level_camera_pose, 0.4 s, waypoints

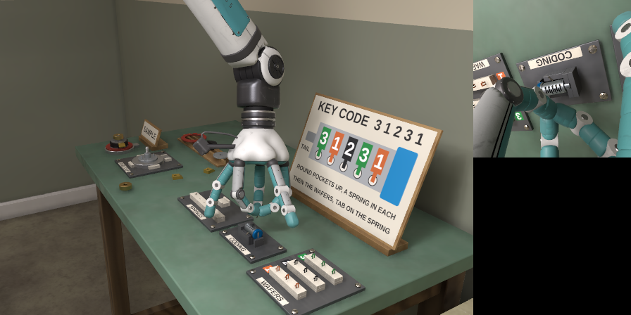R 35 375 704, -1 94 -34, 69 26 68, 0, tips 0 -5 133, 89 -29 145, 5 4 134, -6 4 134, -100 -33 140. Base. Camera 426, 0 36 93, 100 0 0
R509594426499594466569526568000t500500500i500500500m500500500r500500500l500500500 B500500500

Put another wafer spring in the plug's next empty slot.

R509594426499594466576523561008t500517483m487485484r513487483
